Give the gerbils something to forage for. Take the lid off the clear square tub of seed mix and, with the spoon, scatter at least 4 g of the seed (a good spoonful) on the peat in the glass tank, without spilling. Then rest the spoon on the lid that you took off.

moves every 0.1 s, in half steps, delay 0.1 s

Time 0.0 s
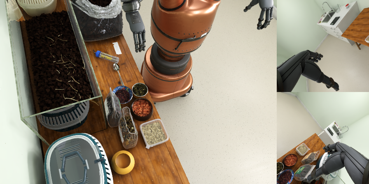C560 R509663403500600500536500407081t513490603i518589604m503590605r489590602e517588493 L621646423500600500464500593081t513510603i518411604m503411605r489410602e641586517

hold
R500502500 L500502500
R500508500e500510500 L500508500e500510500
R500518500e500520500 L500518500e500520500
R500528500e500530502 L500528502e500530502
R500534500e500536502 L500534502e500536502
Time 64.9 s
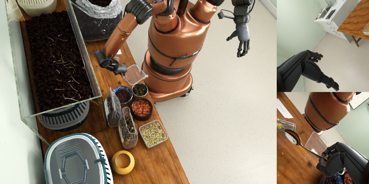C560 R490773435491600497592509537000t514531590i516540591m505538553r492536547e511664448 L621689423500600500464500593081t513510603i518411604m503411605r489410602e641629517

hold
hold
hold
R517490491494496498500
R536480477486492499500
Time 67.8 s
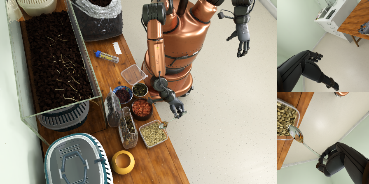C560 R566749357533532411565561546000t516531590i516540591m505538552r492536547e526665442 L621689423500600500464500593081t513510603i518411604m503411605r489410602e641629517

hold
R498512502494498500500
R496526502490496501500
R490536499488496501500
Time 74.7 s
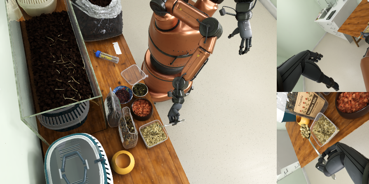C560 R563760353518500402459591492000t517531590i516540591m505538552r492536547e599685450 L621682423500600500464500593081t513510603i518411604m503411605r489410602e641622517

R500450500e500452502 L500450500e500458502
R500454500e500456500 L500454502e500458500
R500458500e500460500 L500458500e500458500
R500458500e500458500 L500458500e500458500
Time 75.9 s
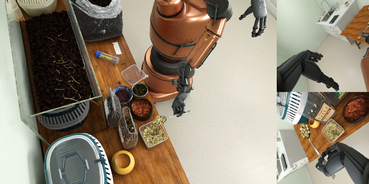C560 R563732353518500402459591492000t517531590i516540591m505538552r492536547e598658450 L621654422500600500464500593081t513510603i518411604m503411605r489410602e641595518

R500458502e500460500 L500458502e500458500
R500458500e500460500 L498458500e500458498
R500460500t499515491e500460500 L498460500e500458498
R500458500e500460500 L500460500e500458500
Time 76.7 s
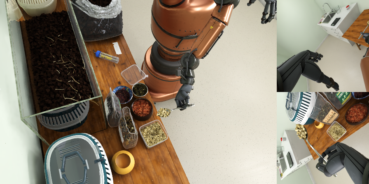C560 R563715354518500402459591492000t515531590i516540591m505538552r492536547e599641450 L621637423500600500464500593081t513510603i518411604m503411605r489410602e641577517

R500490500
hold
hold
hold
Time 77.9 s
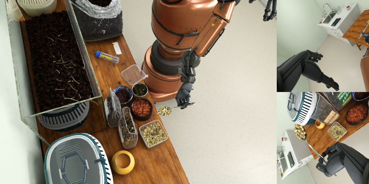C560 R561712354517500402459591493000t515531590i516540591m505538552r492536547e599639450 L621635422500600500464500593081t513510603i518411604m503411605r489410602e641575517

R439446511500512500500
R431442514500514502500
R429442514500512502500
R429444516500512500500
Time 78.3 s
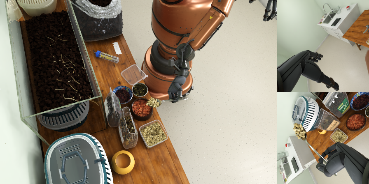C560 R548700356509500400458591496000t515531590i516540591m505538552r492536547e594628449 L621635422500600500464500593081t513510603i518411604m503411605r489410602e641576517

R425448516500514500500
R425454518500514500500
R421458518500514500500
R421462520500514500500
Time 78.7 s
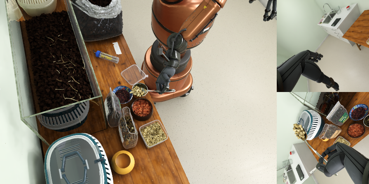C560 R532690360500500400458591500000t515531590i516540591m505538552r492536547e587619448 L621635422500600500464500593081t513510603i518411604m503411605r489410602e641576517

R418466523500514500500
R418470523500514500500
R418472523500514502500e455474492
R418472523498514502500
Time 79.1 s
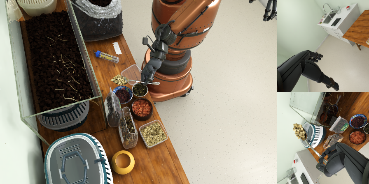C560 R514683365489500401458591505000t515531590i516540591m505538552r492536547e578612447 L621635422500600500464500593081t513510603i518411604m503411605r489410602e641576517

R416474525500514500500
R418474525500514500500
R418476525500514500500
R418478525500514500500
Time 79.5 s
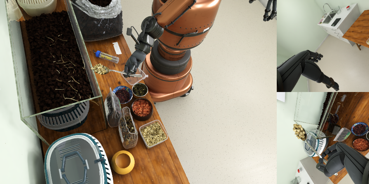C560 R496677370479500402458590509000t515531590i516540591m505538552r492536547e568608445 L621635422500600500464500593081t513510603i518411604m503411605r489410602e641576517

R416478527500516500500
R418482529500516500500
R418484529500516500500
R416486529500516500500
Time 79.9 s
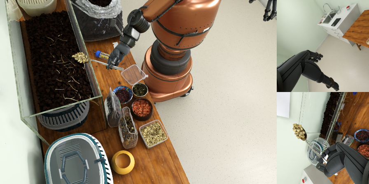C560 R477673376468500405460591514000t515531590i516540591m505538552r492536547e558605444 L621635422500600500464500593081t513510603i518411604m503411605r489410602e641576517

R416490531500518500500
R416492533500518500500
R418494533498518500500
R418496533498518500500
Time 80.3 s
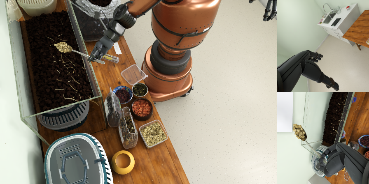C560 R459671382456500410462591518000t515531590i516540591m505538552r492536547e547605443 L621635422500600500464500593081t513510603i518411604m503411605r489410602e641576517

R418498533500520500500e444500501
R418498533500520498500e442500503
R419498535500518498500e446506500
R419498535500518500500e446510502
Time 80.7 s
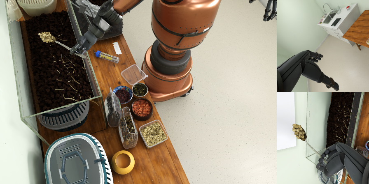C560 R441671390444500417466591523000t515531590i516540591m505538552r492536547e535606443 L621635422500600500464500593081t513510603i518411604m503411605r489410602e641575517

R420498533500518500500
R436498527500516500500
R453498520500512500500
R477498510
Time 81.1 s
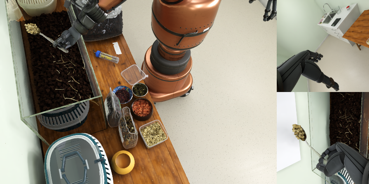C560 R425671396434500425469591527000t515531590i516540591m505538552r492536547e526608444 L621635422500600500464500593081t513510603i518411604m503411605r489410602e641576517

hold
hold
R502500500
hold
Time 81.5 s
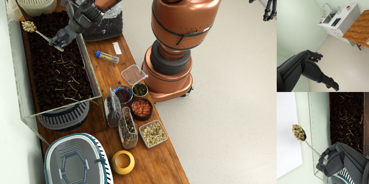C560 R423671397433500426470591527000t515531590i516540591m505538552r492536547e525608444 L621635422500600500464500593081t513510603i518411604m503411605r489410602e641576517

hold
R496504504496502496500
R493508507491504491500
R489512511485508483500
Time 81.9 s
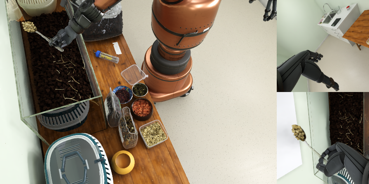C560 R422672398432500427473593525000t515531590i516540591m505538552r492536547e523607445 L621635422500600500464500593081t513510603i518411604m503411605r489410602e641576517

R485516515480510480500
R483520517478510478500
R485520515478510478500
R485518515478510478500
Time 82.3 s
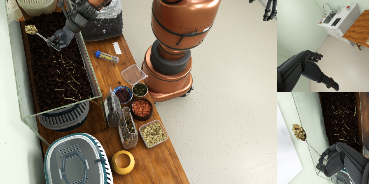C560 R419676401426500432490599511000t515531590i516540591m505538552r492536547e514605451 L621635422500600500464500593081t513510603i518411604m503411605r489410602e641576517

R485518513478510478500
R487516511478510478500
R489516509478508478500
R492516505480506478500
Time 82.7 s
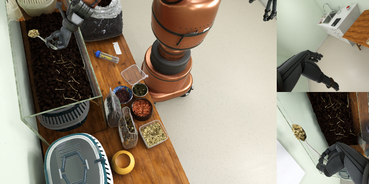C560 R416680403422502438507600494000t515531590i516540591m505538552r492536547e505604457 L621635422500600500464500593081t513510603i518411604m503411605r489410602e641576517

R494518500480506478500
R494516497480504478500
R496516494480502478500
R499516490482502479500
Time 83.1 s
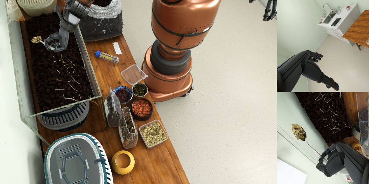C560 R415684403420506440521596481000t515531590i516540591m505538552r492536547e499605461 L621635422500600500464500593081t513510603i518411604m503411605r489410602e641576517

R501516488482502479500
R501516486482502479500
R499516488482500479500
R499516490482500479500
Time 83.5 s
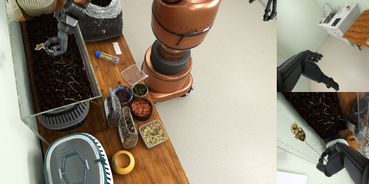C560 R415688400420510440537587466000t515531590i516540591m505538552r492536547e493609465 L621635422500600500464500593081t513510603i518411604m503411605r489410602e641576517

R497514492482500479500
R496514494482500481500
R494516497482500481500
R494514497482500481500
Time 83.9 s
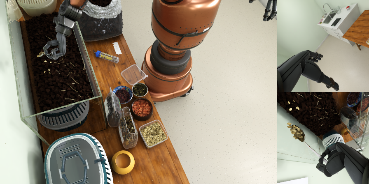C560 R414691399422514439547576456000t514531590i516540591m505538552r492536547e490613465 L621635422500600500464500593081t513510603i518411604m503411605r489410602e641576517

R492514501485500483500
R490512503485500483500
R490512505485500483500
R488512505485500483500
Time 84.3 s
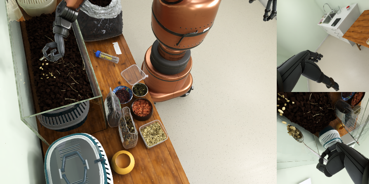C560 R412694399424517438557562446000t514531590i516540591m505538552r492536547e485619467 L621635422500600500464500593081t513510603i518411604m503411605r489410602e641576517

R486514505485500483500e475528514
R488514505485500483500
R488512505485500483500
R488512503483498483500t503515491i503487491
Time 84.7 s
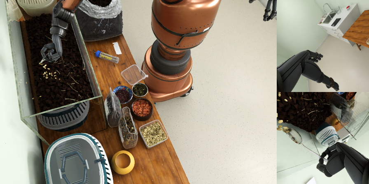C560 R409697400426519436564547440000t514531590i516540591m505538552r492536547e480625469 L621635422500600500464500593081t513510603i518411604m503411605r489410602e641575517

R488514505485500483500
R490512505489500487500
R494506502491500491500
R498502502
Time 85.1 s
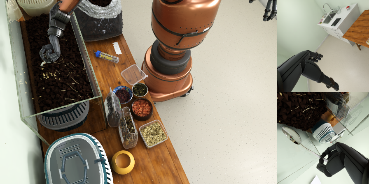C560 R407700400428520434569535436000t514531590i516540591m505538552r492536547e477631471 L621635422500600500464500593081t513510603i518411604m503411605r489410602e641575517

hold
hold
hold
hold
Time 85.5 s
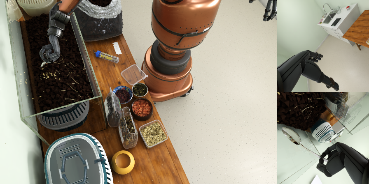C560 R407700400428520434569534436000t514531590i516540591m505538552r492536547e477631471 L621635422500600500464500593081t513510603i518411604m503411605r489410602e641575517

R512482499500494498500
R528460498500490496500
R544438496502484496500
R556422497502480494500
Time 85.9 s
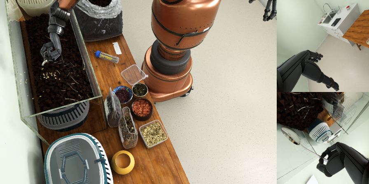C560 R412693400433522429574533441000t514531590i516540591m505538552r492536547e479624472 L621635422500600500464500593081t513510603i518411604m503411605r489410602e641575517

R562414495501478492500
R562416495501478492500
R560414495501478492500
R562416495501478492500
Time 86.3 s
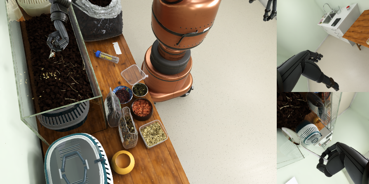C560 R426674398447526419584528454000t514531590i516540591m505538552r492536547e486610474 L621635422500600500464500593081t513510603i518411604m503411605r489410602e641575517

R566420495501478492500
R574426496501478492500
R582438499499478492500
R591452503500480494500
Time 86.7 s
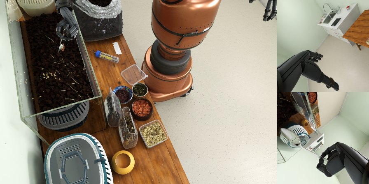C560 R442659397462529412592524468000t514531590i516540591m505538552r492536547e493598477 L621635422500600500464500593081t513510603i518411604m503411605r489410602e641575517

R597468506500484494500
R601482508498486494500
R603496510498486496500
R599508512502486498500
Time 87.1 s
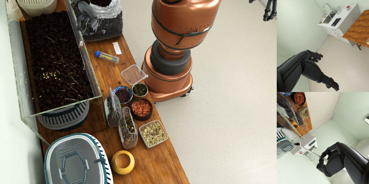C560 R464655398473529408595520478000t514531590i516540591m505538552r492536547e502589482 L621635422500600500464500593081t513510603i518411604m503411605r489410602e641575517

R595526512504486502500
R587546513508486505500
R571566514513486511500
R555582516515486515500
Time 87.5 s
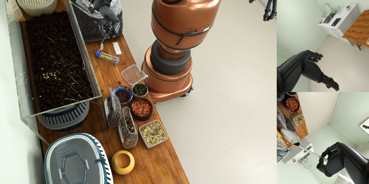C560 R483664401481533408596525489000t514531590i516540591m505538552r492536547e505586484 L621635422500600500464500593081t513510603i518411604m503411605r489410602e641575517

R541594515515486517500
R533598515518488519500t504515491
R527598514518488519500e480528472
R527596514518488519500
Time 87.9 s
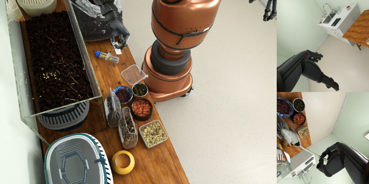C560 R491685404484541410593538502000t514531590i516540591m505538552r492536547e502591478 L621635422500600500464500593081t513510603i518411604m503411605r489410602e641575517

R527600516520488520500
R529598514518488521500
R529598514518490519500
R529598514518490519500
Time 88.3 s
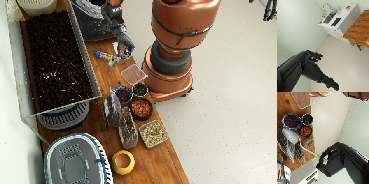C560 R498707407485551415585550515000t514531590i516540591m505538552r492536547e499599469 L621635422500600500464500593081t513510603i518411604m503411605r489410602e641576517

R527596516518490521500
R528596520518488521500
R528592524518486521500
R529588530516486521500
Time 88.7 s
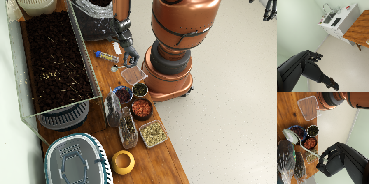C560 R504728412485559421575559530000t514531590i516540591m505538552r492536547e497610459 L621635422500600500464500593081t513510603i518411604m503411605r489410602e641576517

R529586536514486523500
R530584542514484523500
R528580546514482523500
R526576550514482523500
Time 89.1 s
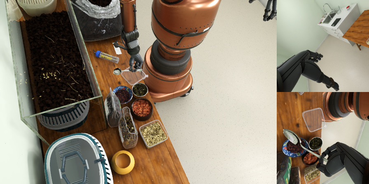C560 R510747421484565426560566545000t514531590i516540591m505538552r492536547e503622447 L621635422500600500464500593081t513510603i518411604m503411605r489410602e641576517

R526574554512482525500
R525572554510482525500
R525572556512482525500
R525570556512482525500
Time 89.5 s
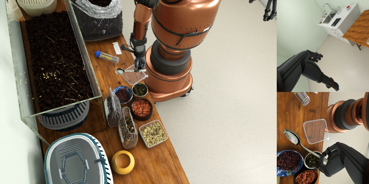C560 R515763433482568429540571558000t515531590i516540591m505538552r492536547e522638433 L621635422500600500464500593081t513510603i518411604m503411605r489410602e641576517

R525570558510482525500
R525570558510482523500
R520558547510486519500
R515540533507490515500
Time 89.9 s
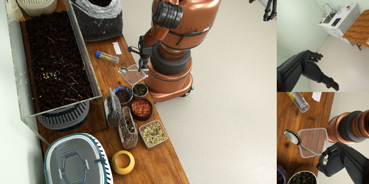C560 R520777445479570432520571567000t515531590i516540591m505538552r492536547e543658428 L621635422500600500464500593081t513510603i518411604m503411605r489410602e641576517

R507520517
hold
hold
R500500500
